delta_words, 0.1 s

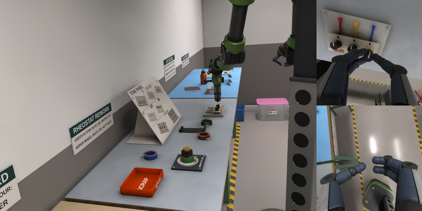R 793 343 1894, 12 87 49, 94 7 -34, 13, tips 0 -16 130, 12 14 131, -12 14 130. L 335 494 1775, -1 100 -6, 18 6 98, 10, tips 0 14 145, 12 -13 146, -12 -12 146. Base. Camera 572, -2 28 96, 100 9 0

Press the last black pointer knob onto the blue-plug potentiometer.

R right 0 tipaway 0t500500500i500500500m500500500 L right 0 close 10t500487495i500513494m500512495 B500500500
